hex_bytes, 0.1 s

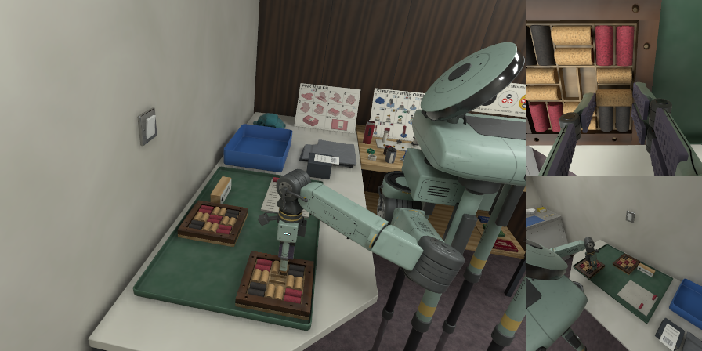R 106 674 777, 0 100 0, 19 0 98, 43. Base. Camera 741, 3 46 89, 100 -6 0

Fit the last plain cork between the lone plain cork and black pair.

80A80282B800800800ABE800800800
